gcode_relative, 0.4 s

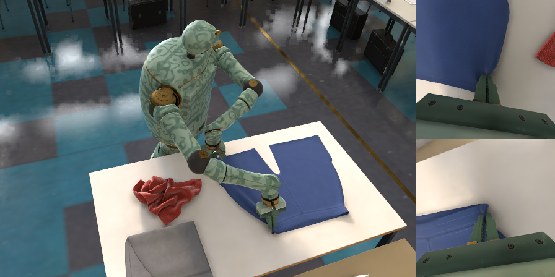R 652 -351 818, 26 -18 -95, -71 -70 -6, 6. L 290 -153 817, 4 4 -100, -72 -69 -6, 3. Base. Camera 738 -1258 2150, -28 65 -70, 90 43 4

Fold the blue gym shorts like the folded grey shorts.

T1 G91 G1 X1.1 Y0.8 Z17.6 A0.0 B0.0 C0.0 S0.0
T2 G91 G1 X6.1 Y6.8 Z30.7 A-0.2 B0.5 C0.4 S0.0
